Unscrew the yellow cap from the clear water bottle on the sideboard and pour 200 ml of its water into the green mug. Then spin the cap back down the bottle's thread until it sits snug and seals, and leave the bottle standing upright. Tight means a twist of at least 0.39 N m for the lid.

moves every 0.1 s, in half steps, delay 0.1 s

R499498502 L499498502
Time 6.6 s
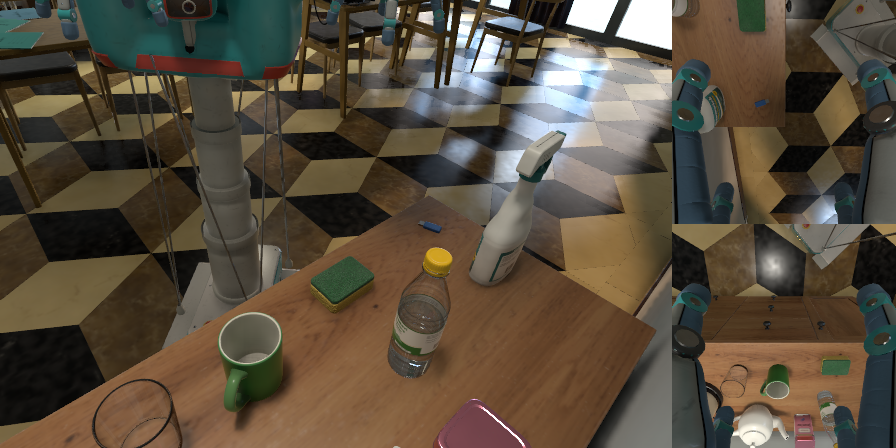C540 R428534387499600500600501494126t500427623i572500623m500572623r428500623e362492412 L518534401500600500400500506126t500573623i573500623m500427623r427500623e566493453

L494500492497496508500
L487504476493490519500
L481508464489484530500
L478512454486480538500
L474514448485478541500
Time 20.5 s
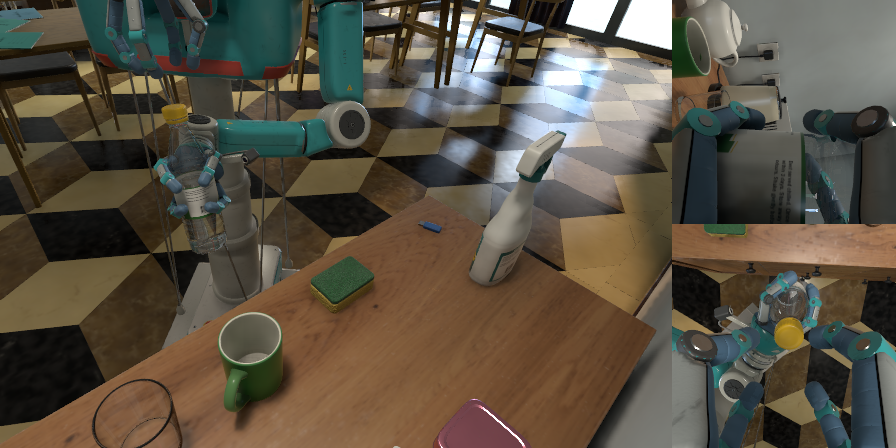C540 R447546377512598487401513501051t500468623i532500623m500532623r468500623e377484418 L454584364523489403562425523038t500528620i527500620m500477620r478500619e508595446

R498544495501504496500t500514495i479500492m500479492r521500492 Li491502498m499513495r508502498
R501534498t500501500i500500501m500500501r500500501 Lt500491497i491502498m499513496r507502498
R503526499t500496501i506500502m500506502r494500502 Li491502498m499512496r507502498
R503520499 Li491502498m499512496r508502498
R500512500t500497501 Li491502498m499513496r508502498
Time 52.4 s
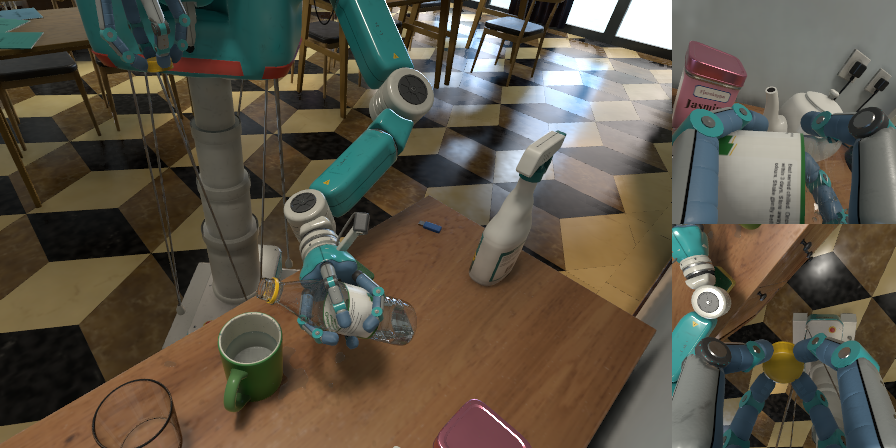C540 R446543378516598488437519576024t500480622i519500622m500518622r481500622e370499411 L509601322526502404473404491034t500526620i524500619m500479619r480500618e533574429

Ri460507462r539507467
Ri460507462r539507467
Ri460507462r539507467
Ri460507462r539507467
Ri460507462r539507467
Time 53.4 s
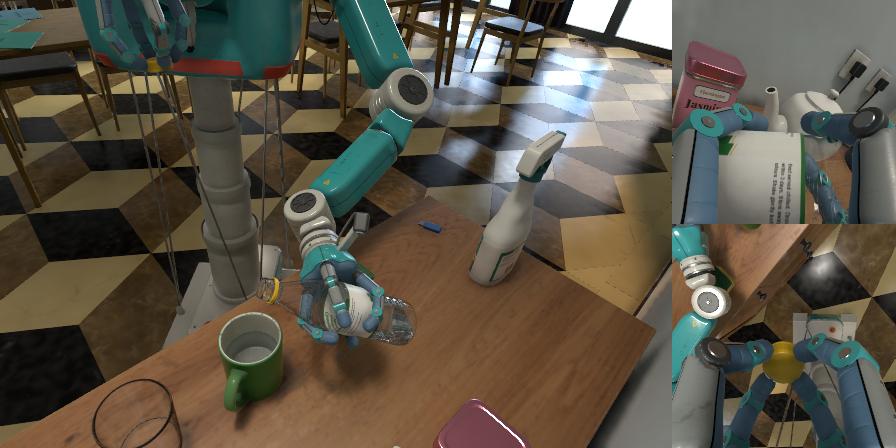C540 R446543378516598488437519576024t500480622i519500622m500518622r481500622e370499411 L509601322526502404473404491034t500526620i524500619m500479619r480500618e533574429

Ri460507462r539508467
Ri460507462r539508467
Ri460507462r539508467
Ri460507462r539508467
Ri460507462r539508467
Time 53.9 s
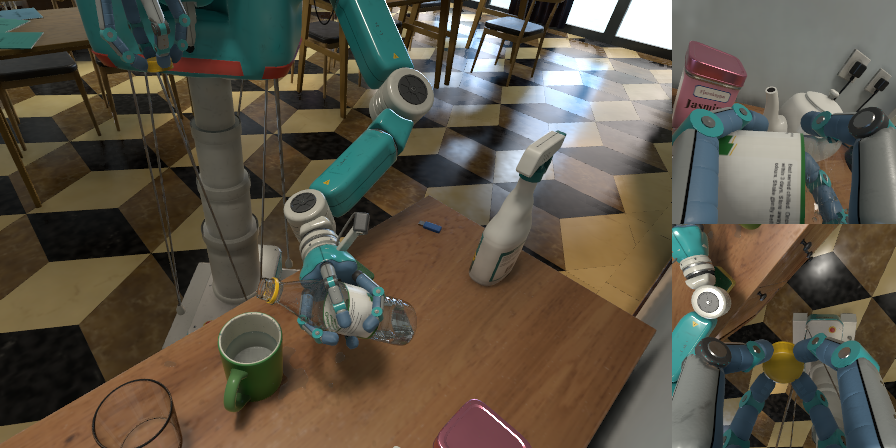C540 R446543378516598488437519576024t500480622i519500622m500518622r481500622e370499411 L509601322526502404473404491034t500526620i524500619m500479619r480500618e533574429

Ri460507462r539508467
Ri460507462r539508467
Ri460507462r539508467
Ri460507462r539508467
Ri460507462r539508467
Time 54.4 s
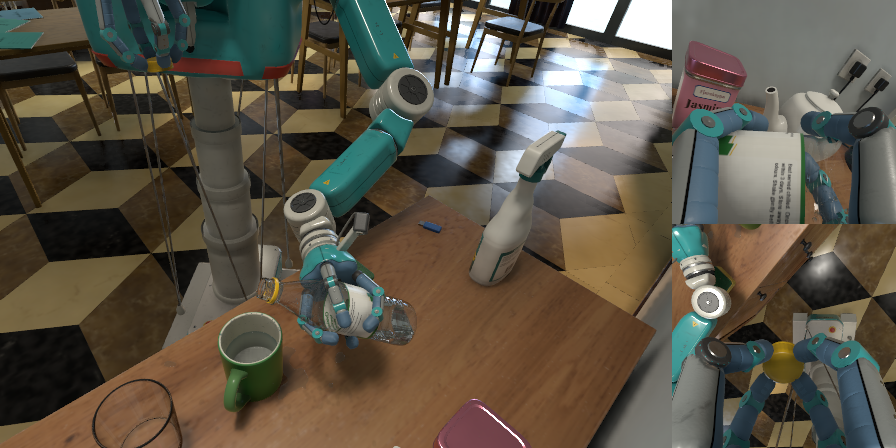C540 R446543378516598488437519576024t500480622i519500622m500518622r481500622e370499411 L509601322526502404473404491034t500526620i524500619m500479619r480500618e533574429

Ri460507462r539508467
Ri460507462r539508467
Ri460507462r539508467
Ri460507462r539508467
Ri460507462r539508467
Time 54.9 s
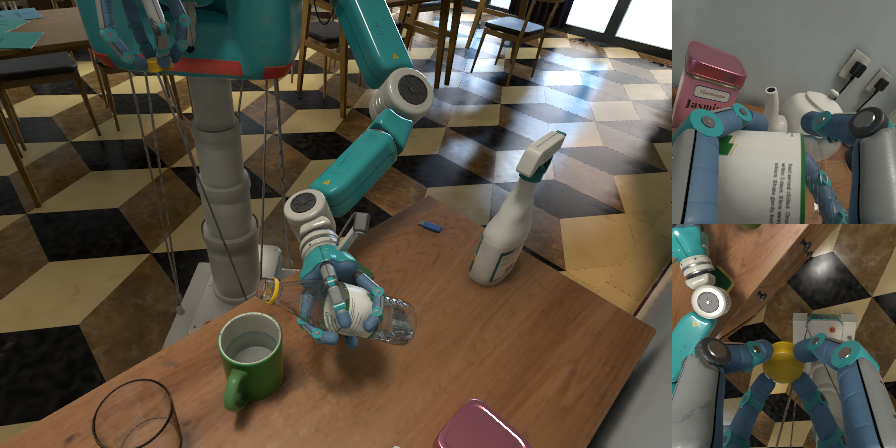C540 R446543378516598488437519576024t500480622i519500622m500518622r481500622e370499411 L509601322526502404473404491034t500526620i524500619m500479619r480500618e533574429

Ri460507462r539508467
Ri460507462r539508467
Ri460507462r539508467
Ri460507462r539508467
Ri460507462r539508467
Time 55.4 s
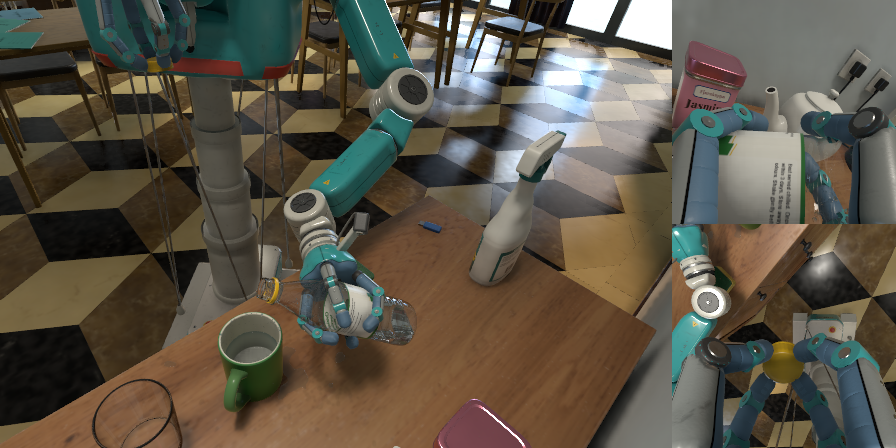C540 R446543378516598488437519576024t500480622i519500622m500518622r481500622e370499411 L509601322526502404473404491034t500526620i524500619m500479619r480500618e533574429

Ri460507462r539508467
Ri460507462r539508467
Ri460507462r539508467
Ri460507462r539508467
Ri460507462r539508467
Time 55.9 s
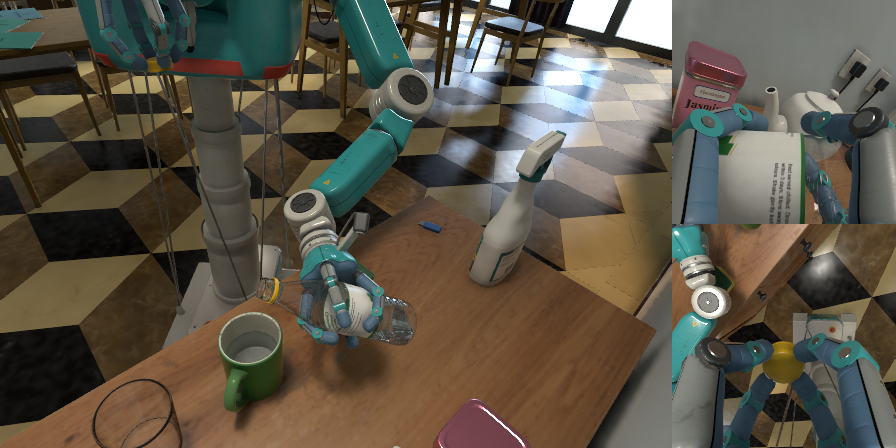C540 R446543378516598488437519576024t500480622i519500622m500518622r481500622e370499411 L509601322526502404473404491034t500526620i524500619m500479619r480500618e533574429

Ri460507462r539508467
Ri460507462r539508467
Ri460507462r539508467
Ri460507462r539508467
Ri460507462r539508467
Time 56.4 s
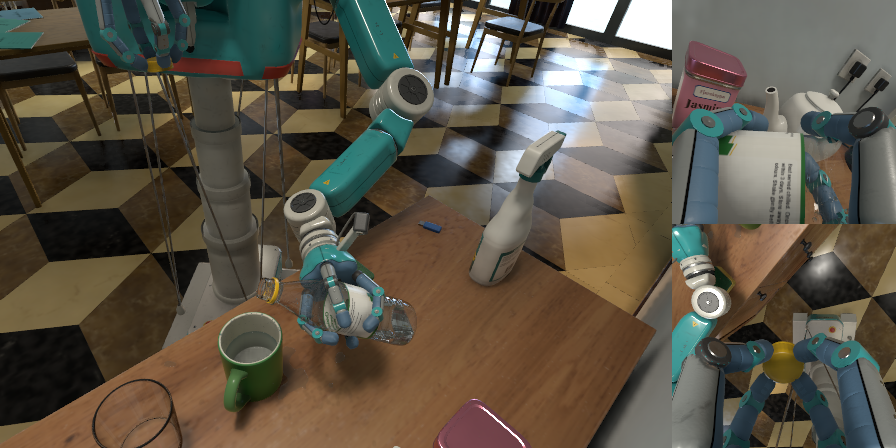C540 R446543378516598488437519576024t500480622i519500622m500518622r481500622e370499411 L509601322526502404473404491034t500526620i524500619m500479619r480500618e533574429

Ri460507462r539508467
Ri460507462r539508467
Ri460507462r539508467
Ri460507462r539508467
Ri460507462r539508467
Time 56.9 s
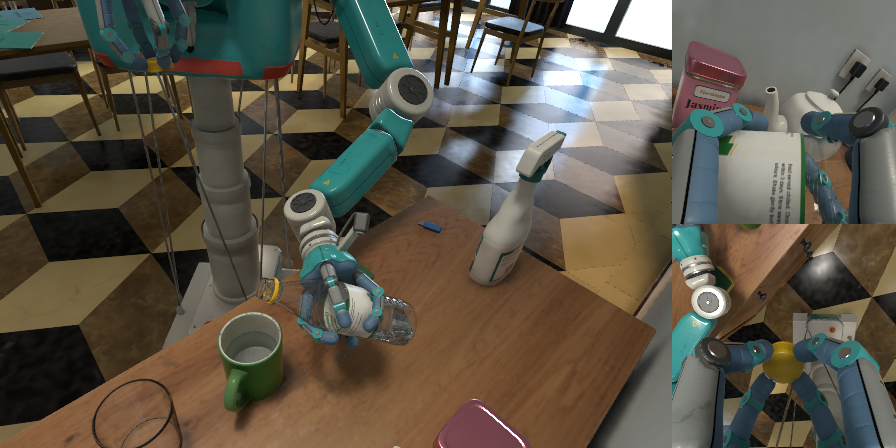C540 R446543378516598488437519576024t500480622i519500622m500518622r481500622e370499411 L509601322526502404473404491034t500526620i524500619m500479619r480500618e533574429

Ri460507462r539508467
Ri460507462r539508467
Ri460507462r539508467
Ri460507462r539508467
Ri460507462r539508467
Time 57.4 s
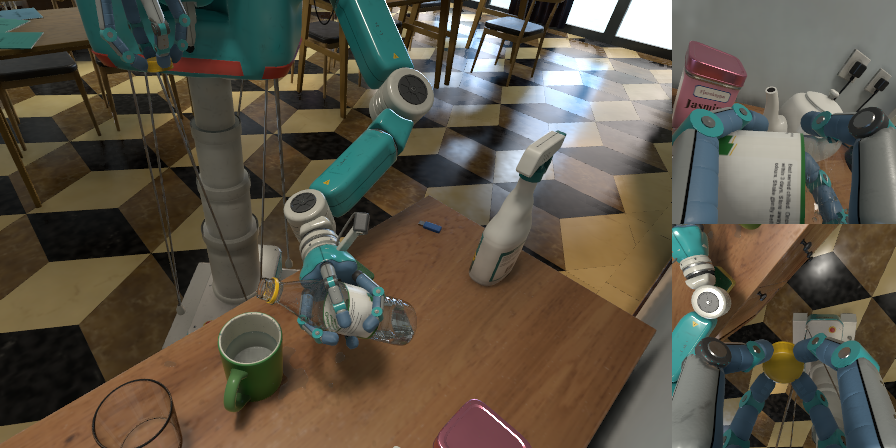C540 R446543378516598488437519576024t500480622i519500622m500518622r481500622e370499411 L509601322526502404473404491034t500526620i524500619m500479619r480500618e533574429

Ri460507462r539508467
Ri460507462r539508467
Ri460507462r539508467
Ri460507462r539508467
Ri460507462r539508467
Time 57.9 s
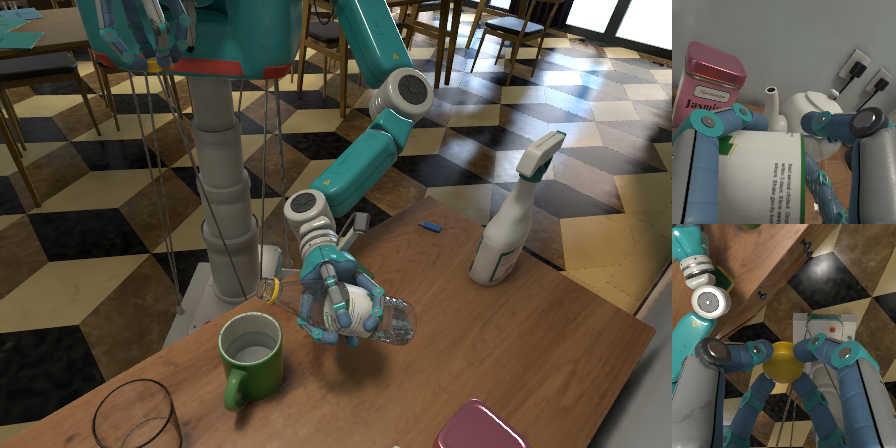C540 R446543378516598488437519576024t500480622i519500622m500518622r481500622e370499411 L509601322526502404473404491034t500526620i524500619m500479619r480500618e533574429

Ri460507462r539508467
Ri460507462r539508467
Ri460507462r539508467
Ri460507462r539508467
Ri460507462r539508467
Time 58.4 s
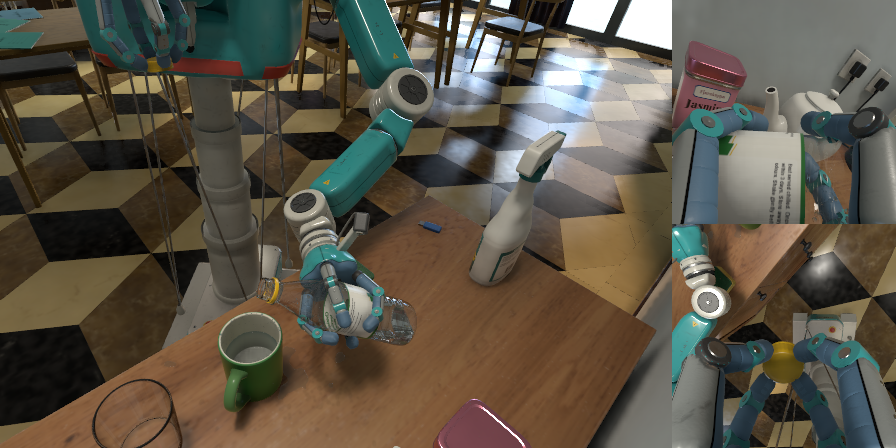C540 R446543378516598488437519576024t500480622i519500622m500518622r481500622e370499411 L509601322526502404473404491034t500526620i524500619m500479619r480500618e533574429

Ri460507462m500462472r539508467
Ri460507462r539508467 L501500503502500494500
Ri460507462m500462471r539508467 L505508504504500482500
Ri460507462r539508466 L507516505506500472500
Ri460507462r539508467 L505522504508500467500
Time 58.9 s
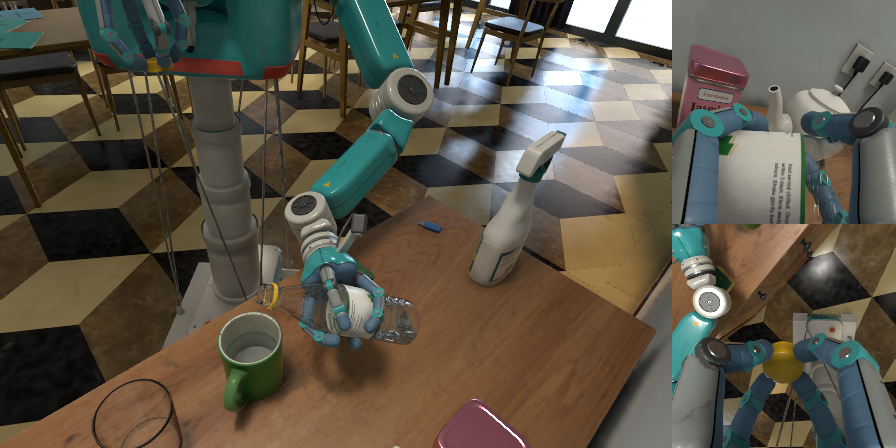C540 R446543378516598488437519576024t500480622i519500622m500518622r481500622e370499411 L509602322526502404465407489034t500526620i524500619m500479619r480500618e533574429

Ri460507462r539508467 L497512501508500465500
Ri460507462r539508467 L490490499508500465500
Ri460507462r539508466 L488472498508500465500e505480485
Ri460507462r539508466 L487464500508500467500e510476484
Ri460507462r539508466 L489464500507500469500
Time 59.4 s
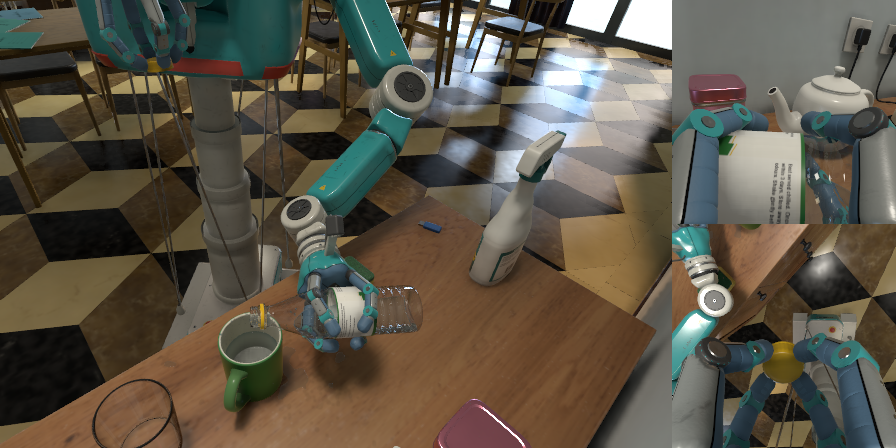C540 R446543378516598488437519576024t500480622i519500622m500518622r481500622e370500411 L508602322527500404436425482034t500526620i524500619m500479619r480500618e532572427

Ri460507462r539508466 L492468499506500470500
Ri460507462r539508466 L496476501506500479500
Ri460507462r539508466 L497486501
Ri460507462r539508466 L501502503498500506500
Ri460507462r539508466 L505516504494500521500
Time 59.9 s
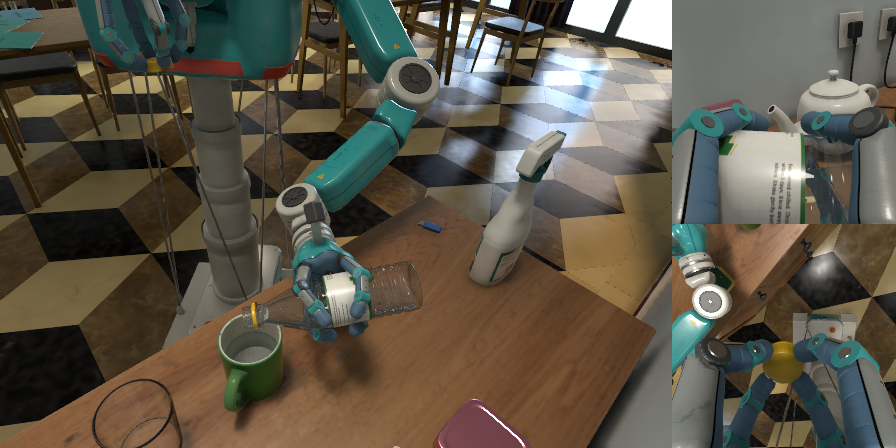C540 R446543378516598488437519576024t500480622i519500622m500518622r481500622e370499411 L506597322527500404424438479034t500526620i524500619m500479619r480500618e534567424

Ri460507462r539508466 L509528505493500531500
Ri460507462r539508467 L511532504492500535500
Ri460507462r539509467 L513526505492500535500
Rt500524486i460507462r539509467 L513516505492500535500
Ri460507462r539509467 L509500503492500535500
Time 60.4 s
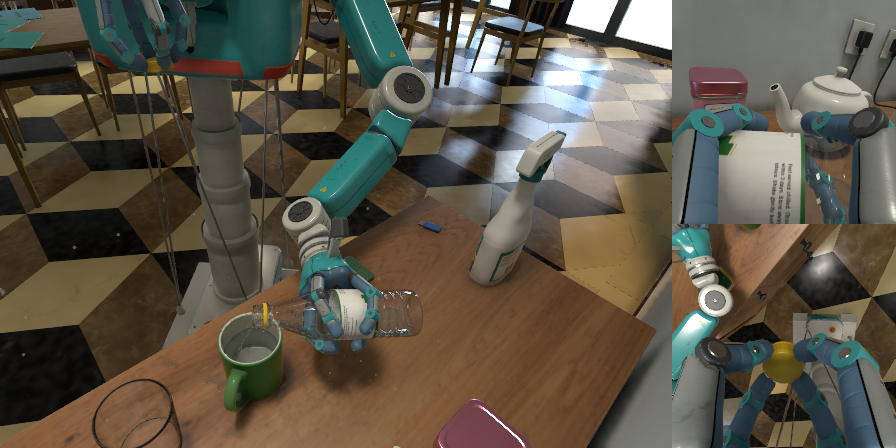C540 R446543378516598488437519576024t500480622i519500622m500518622r481500622e370500411 L509604322527501404446417484034t500526620i524500619m500479619r480500618e532572427

Ri460507462m500462470r539509467 L499484502492500535500
Ri460507462r539509467 L495476502494500528500
Ri460507462r539509466
Ri460507462r539509466 L501494503499500502500
Ri460507462r539509466
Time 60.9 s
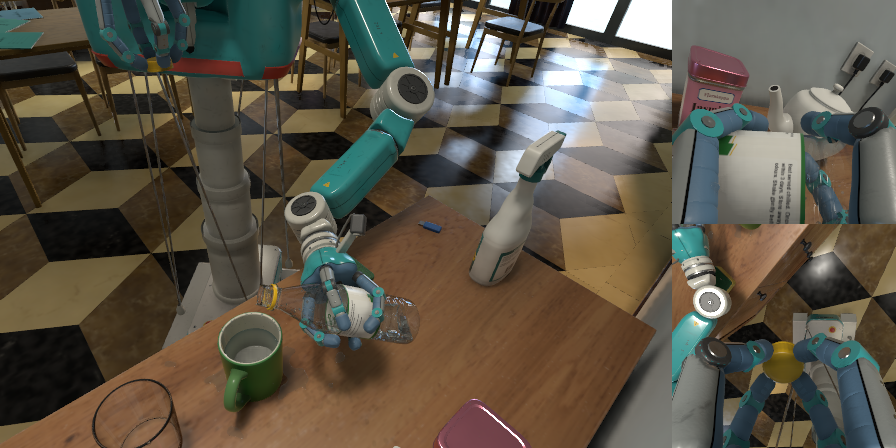C540 R446543378516598488437519576024t500480622i519500622m500518622r481500622e370500411 L509602322526502404466407489034t500526620i524500619m500479619r480500618e533573429

Ri460507462r539509466
Ri460507462r539509466
Ri460507462r539509466 L499496502
Ri460507462r539509466
Ri460507463r539509467
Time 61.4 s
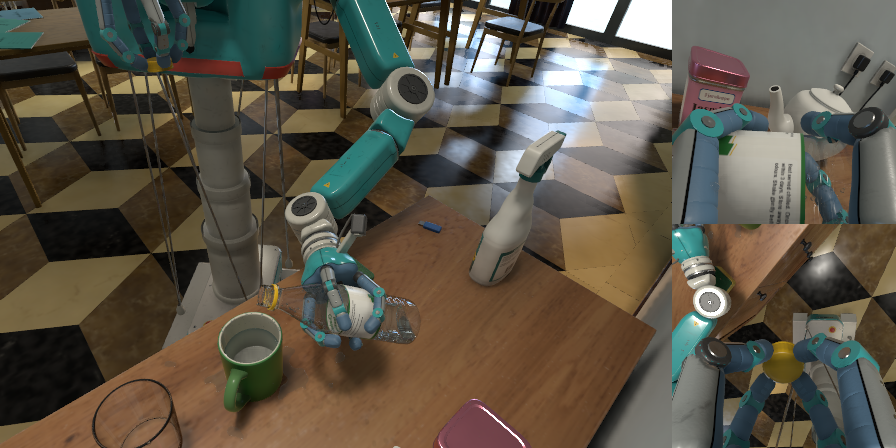C540 R446543378516598488437519576024t500480622i519500622m500518622r481500622e370500411 L509602322526502404466407489034t500526620i524500619m500479619r480500618e533573429

Ri460507463r539509467
Ri460507463r539509467
Ri460507463r539509467
Ri460507463r539509467
Ri460507463r539509467
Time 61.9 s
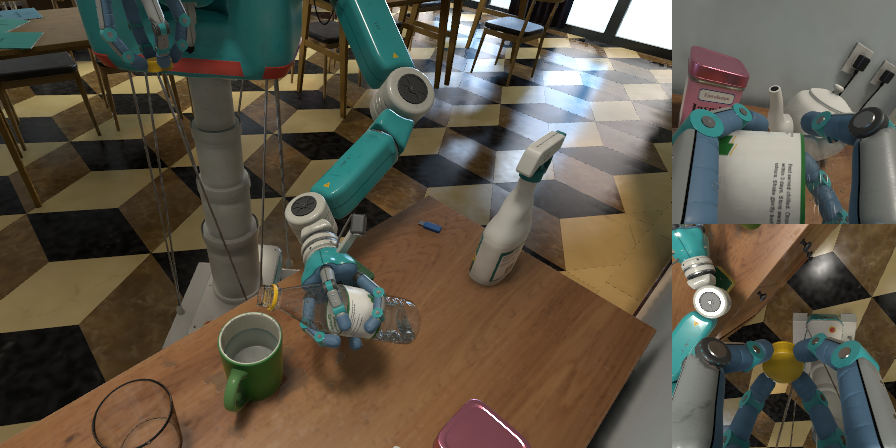C540 R446543378516598488437519576024t500480622i519500622m500518622r481500622e370500411 L509602322526502404466407489034t500526620i524500619m500479619r480500618e533573429

Ri460507463r539509467
Ri460507463r539509467
Ri460507463r539509467
Ri460507463r539509467
Ri460507463r539509467
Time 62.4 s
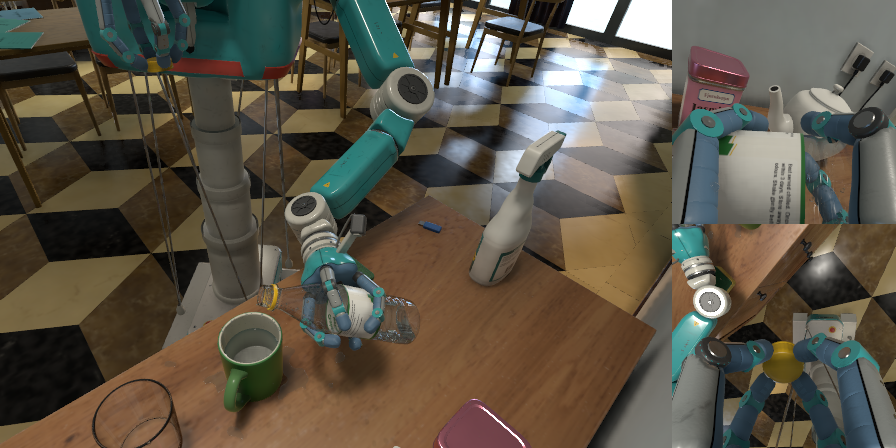C540 R446543378516598488437519576024t500480622i519500622m500518622r481500622e370500411 L509602322526502404466407489034t500526620i524500619m500479619r480500618e533573429

Ri460507463r539509467
Ri460507463r539509467
Ri460507463r539509467
Ri460507463r539509467
Ri460507463r539509467
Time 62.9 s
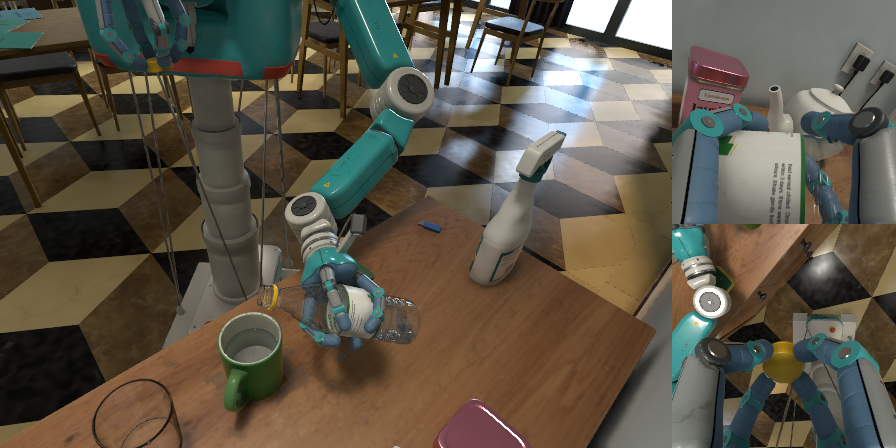C540 R446543378516598488437519576024t500480622i519500622m500518622r481500622e370500411 L509602322526502404466407489034t500526620i524500619m500479619r480500618e533573429

Ri460507463r539509467
Ri460507463r539509467 L499496502499500502500
Ri460507463r539509467 L496492501499500508500
Ri460507463r539509467 L492486499496500516500
Ri460507463r539509467 L489482500494500523500
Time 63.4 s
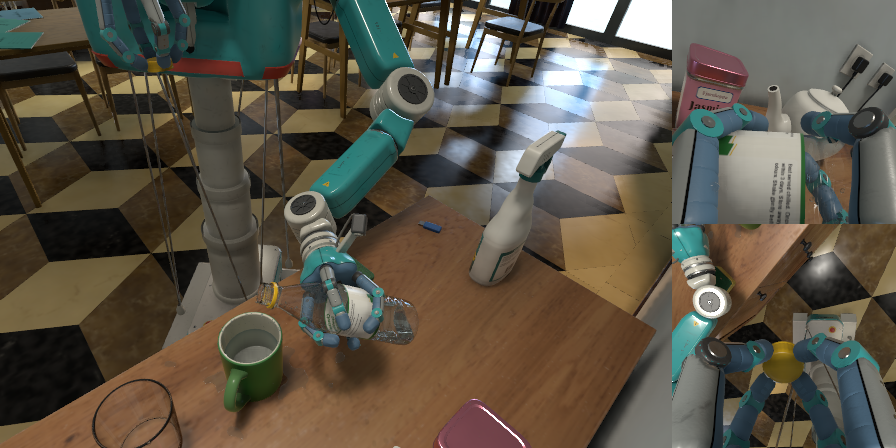C540 R446543378516598488437519576024t500480622i519500622m500518622r481500622e370500411 L509601322526502404470405490034t500526620i524500619m500479619r480500618e533573429

Ri460507463r539509467 L487480500494500530500
Ri460507463r539509467 L486476503492500533500
Ri460507463r539509467 L484474509492500533500
Ri460507463r539509467 L485472518492500533500
Ri460507463r539509467 L487472525492500535500
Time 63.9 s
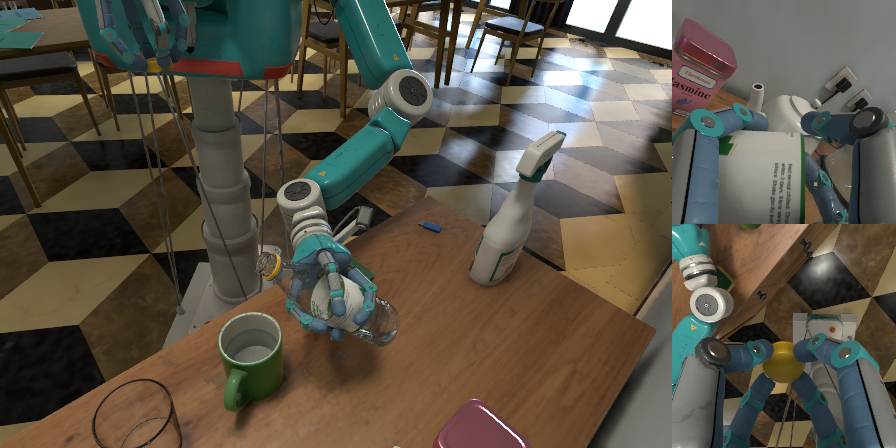C540 R446543378516598488437519576024t500480622i519500622m500518622r481500622e370500411 L505596323526503403499400496034t500526620i524500619m500479619r480500618e533574430

Ri460507463r539509467 L490470535492500535500
Ri460507463r539509467 L490468539490500535500
Ri460507463r539509467 L488468545490500535500
Ri460507463r539509467 L486468550492500533500
Ri460507463r539509467 L473468556490500533500e511516529
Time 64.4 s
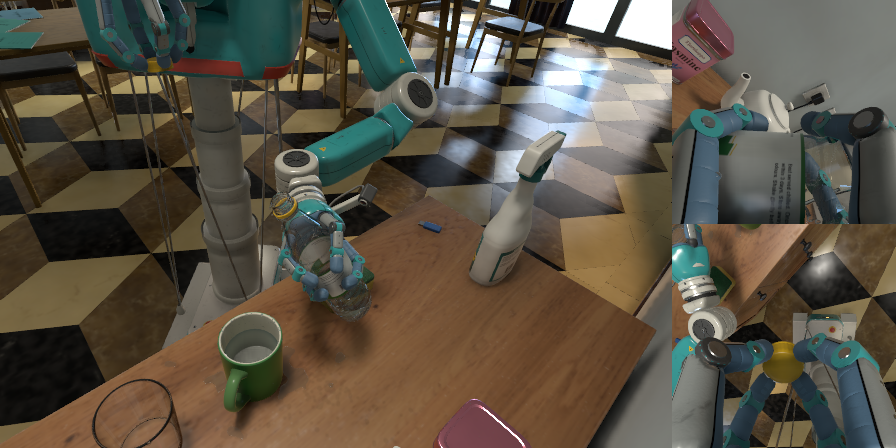C540 R446543378516598488437519576024t500480622i519500622m500518622r481500622e370500411 L502589333524504403533406505034t500526620i524500619m500479619r481500618e537578437

Ri460507463r539509467 L459472562489500532500
Ri460507463r539509467 L439478563487502529500
Ri460507463r539509467 L425484562487502523500
Ri460507463r539509467 L414492556488500515500
Ri460507463r539509467 L408496550488500510500
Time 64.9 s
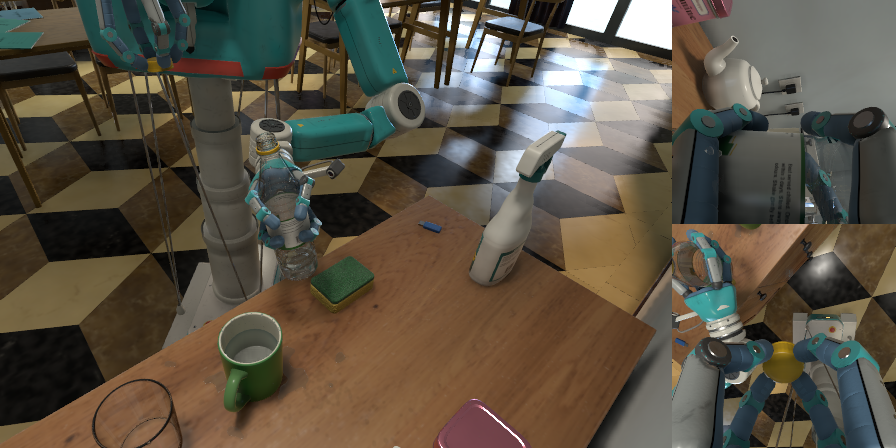C540 R446543378516598488437519576024t500480622i519500622m500518622r481500622e370500411 L486583350523500403556419513033t500526620i524500619m500479619r481500618e534585444

Ri460507463r539509467 L407500545489502507500
Ri460507463r539509467 L410502542490502503500
Ri460507463r539509467 L419502537491500501500
Ri460507463r539509467 L429502532493500502500e446510497
Ri460507463r539509467 L442502526493500502500e456506497
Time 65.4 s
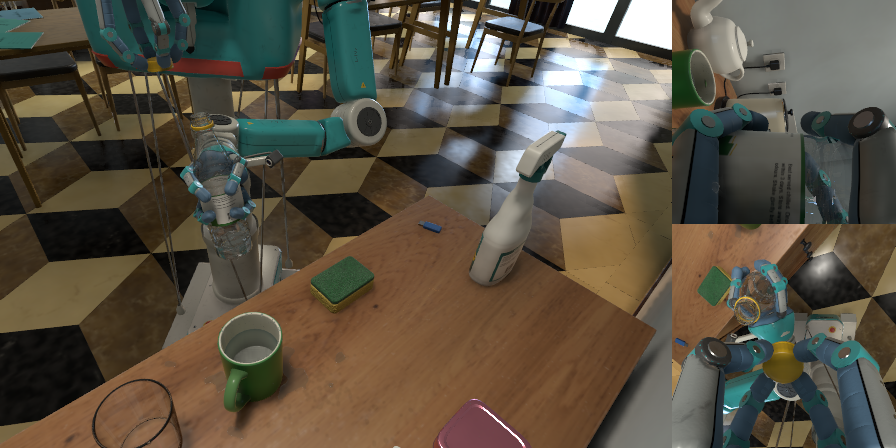C540 R446543378516598488437519576024t500480622i519500622m500518622r481500622e370500411 L463584361523492403560423521033t500526620i524500619m500479619r481500618e516594446

R499498502i460507463r539509467 L454500522495500502500
Ri460507463r539509467 L472498513
Ri460507463r539509467
Ri460507463r539509467 L499498502
Ri460507463m500462469r539509467
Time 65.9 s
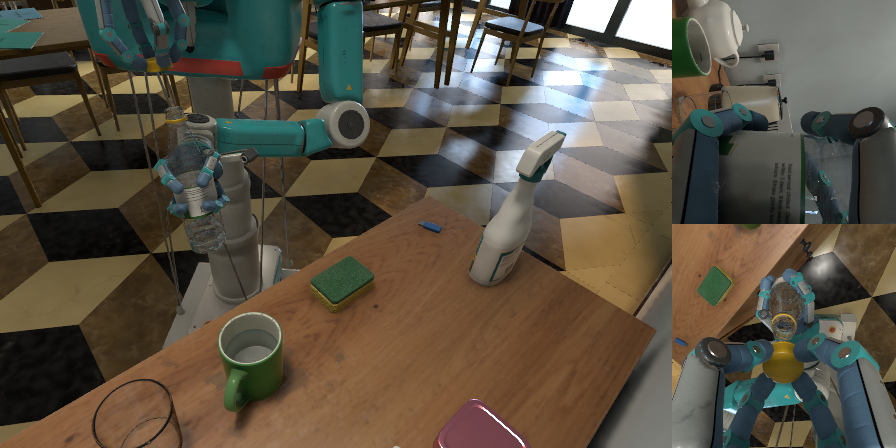C540 R445543378516598488437519576024t500480622i519500622m500518622r481500622e370499411 L454584364523489403561424523033t500526620i524500619m500479619r481500618e507595446

Ri460507463r539509467
Ri460507463r539509467
Ri460507463m500462470r539509467 E500502
Ri460507463r539509467 E500517
Ri460507463r539509467 E500544
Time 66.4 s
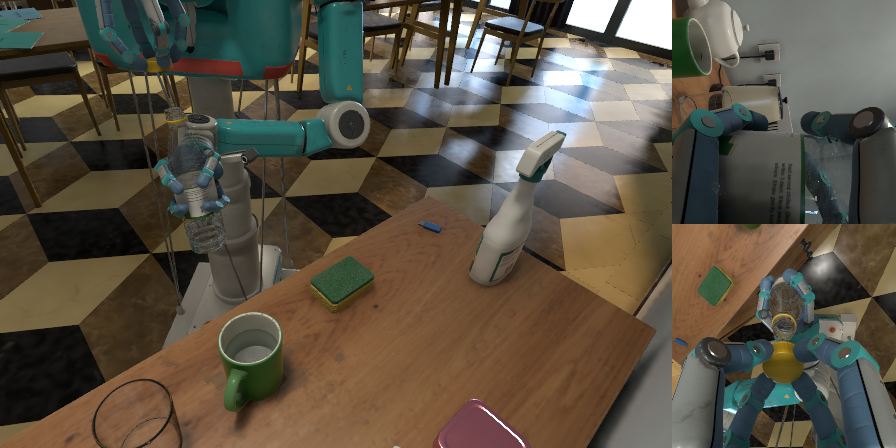C540 R446543378516598488437519576024t500480622i519500622m500518622r481500622e370499411 L454584364523490403561424523033t500526620i524500619m500479619r481500618e508595446

Ri460507463r539509467 E500572
Ri460507463r539509467 E500587
Ri460507463r539509467 E500580
Ri460507463r539509467 E500553
Ri460507463r539509467
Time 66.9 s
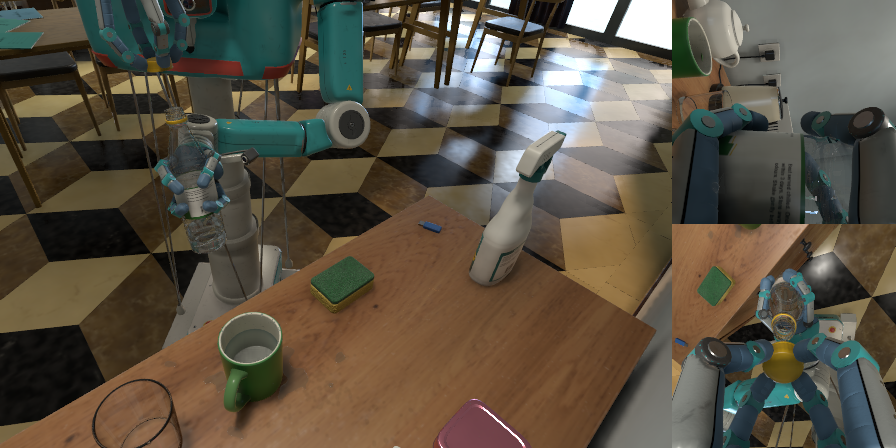C540 R446543378516598488437519576024t500480622i519500622m500518622r481500622e370499411 L454584364523490403561424523033t500526620i524500619m500479619r481500618e508595446

Ri460507463r539509467
Ri460507463r539509467
Ri460507463r539509467
Ri460507463r539509467
Ri460507463r539509467
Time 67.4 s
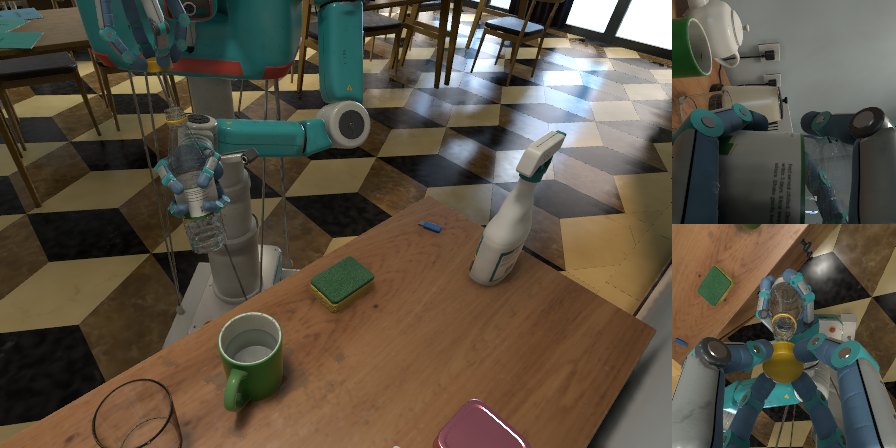C540 R446543378516598488437519576024t500480622i519500622m500518622r481500622e370499411 L454584364523490403561424523033t500526620i524500619m500479619r481500618e508595446

R499500502498500499500i460507463r539509467
R501514503495500496500i460507463r539509467
R501532503490502492500i460507463r539509467e479510494
R501544503485502488500i460507463r539509467
R503548503485500488500i460507463r539509467
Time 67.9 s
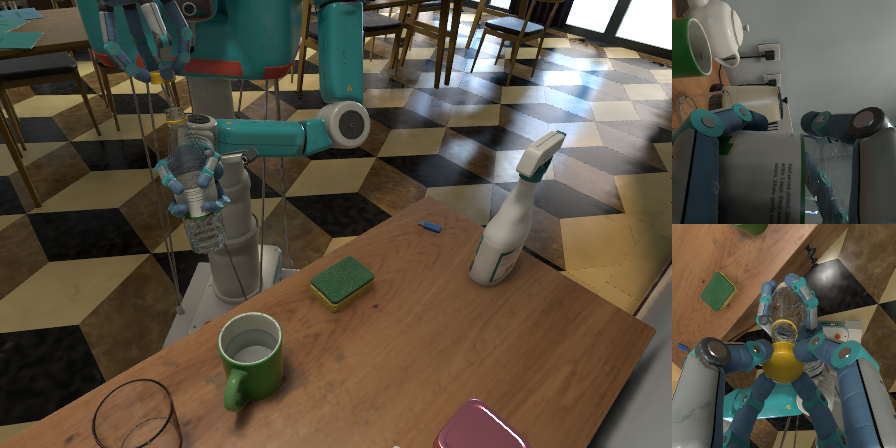C540 R446548378519597483439526575024t500480622i519500622m500518622r481500622e368501410 L454584364523490403561424523033t500526620i524500619m500479619r481500618e508595446

R503538503492500493500i460507463r539509467
R504522501i460507463r539509467
R505508498i460507463r539509467
R506500494i460507463r539509467
R506496494i460507463r539509467
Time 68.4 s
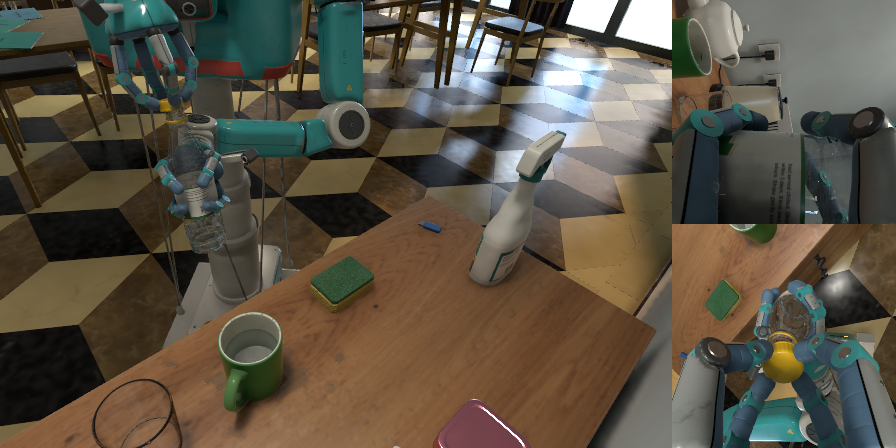C540 R447556377524595478440532573024t500480622i519500622m500518622r481500622e364505409 L454584364523490403561424523033t500526620i524500619m500479619r481500618e508595446

R506494494i460507463r539509467
R506496496505500504500i460507463r539509467
R505496498510500508500i460507463m500463471r539509467
R503498499513500511500i460507463m500462470r539509467
R502498501513498511500i460507463m500462471r539509467
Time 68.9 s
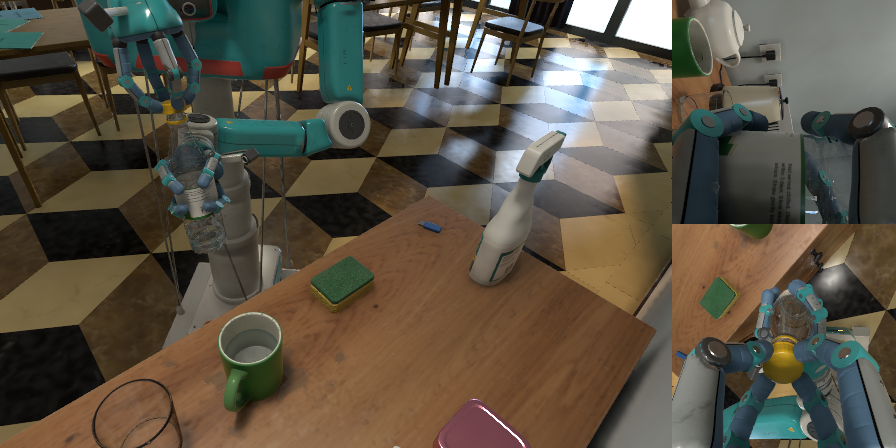C540 R448556376520597483439526575024t500480622i519500622m500518622r481500622e368506409 L455584364523490403562425522033t500526620i524500619m500479619r481500618e508595446

R501500503508498507500i461507463m500462470r539509467
R499502504i460507463r539509467
R499504504i461507464r539509467 L499496504498500499500
R499506504i461508464m500462469r539509467
Ri461508464m500462470r539509467
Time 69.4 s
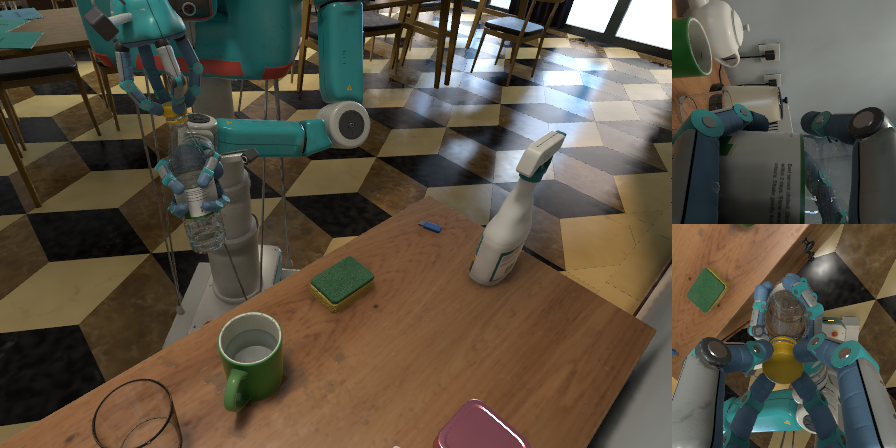C540 R448557376515598488437519575024t500480622i519500622m500518622r481500622e372507409 L454584364523490403562425523033t500526620i524500618m500479619r481500618e508595446

Ri461508464r539509467
Ri461508464r539509467
Ri461508464r539509467
Ri461508464r539509467
R497500501i461508464r539509467
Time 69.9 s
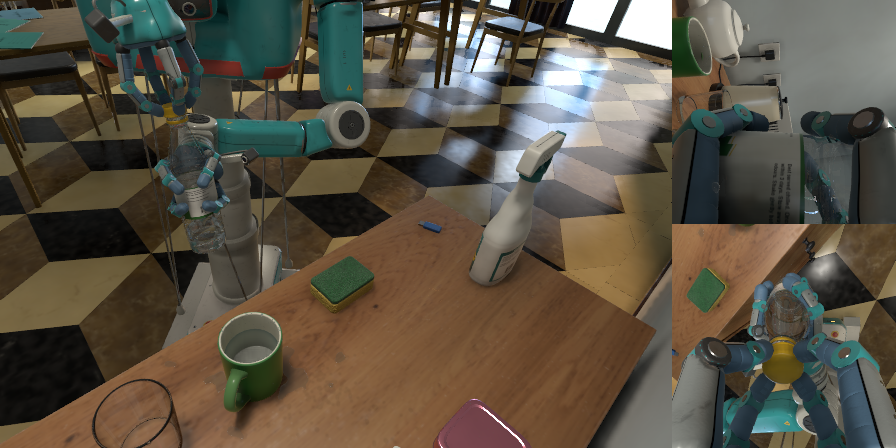C540 R448558376516598488437519575024t500480622i519500622m500518622r481500622e372507409 L454584364523490403562425523033t500526620i524500618m500479619r481500618e508595446

R496502501i461508464r539509467
R497504503t500524485i461508464m500462469r539509467
R498502506i461508464r539509467
R502500507i461508464r539509467
R505500504i461508465m500461469r539509467
